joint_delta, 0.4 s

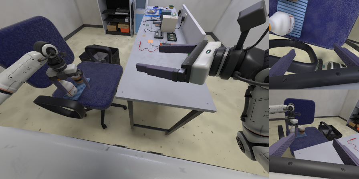R joints 39 28 -21 138 -118 75 9, 426 -3 986, 48 82 -32, 86 -50 1, 128. L joints 34 61 -27 93 -111 104 41, 429 434 705, -6 -4 -100, 42 -91 1, 128. Torso joints 207. Camera 143 12 1168, 59 10 -80, 16 -99 0

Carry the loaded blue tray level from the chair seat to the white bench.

R508498501499503505504500 L503502501502503504501500 T478
